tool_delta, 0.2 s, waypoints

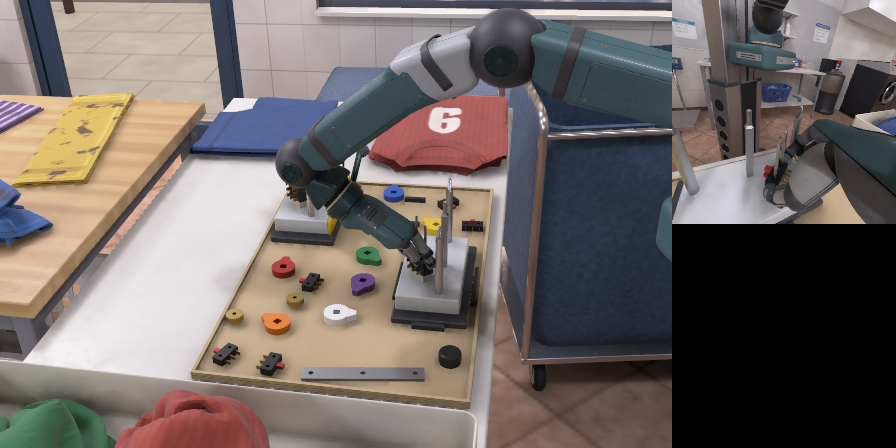R 92 719 1086, 48 83 28, 57 -5 -82, 21, tips 15 22 124, 15 71 125, 6 44 66. Base. Camera 805, -3 52 86, 100 5 0

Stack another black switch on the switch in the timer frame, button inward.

R500500500500500500498i500500500m500500501 B500500500
